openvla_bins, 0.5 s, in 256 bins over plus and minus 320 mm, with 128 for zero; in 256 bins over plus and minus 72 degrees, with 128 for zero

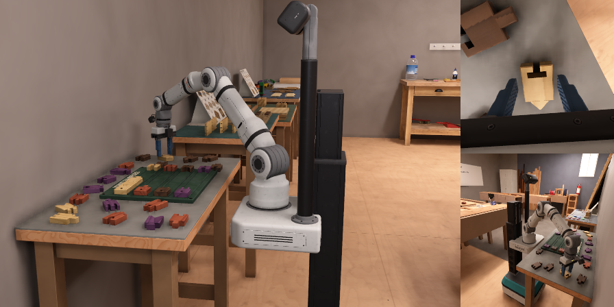R -298 -4 2289, 1 98 21, 64 -17 75, 54. Base. Camera 505, 0 -98 -21

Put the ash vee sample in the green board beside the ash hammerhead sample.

128 132 129 128 128 128 79 128 128 128
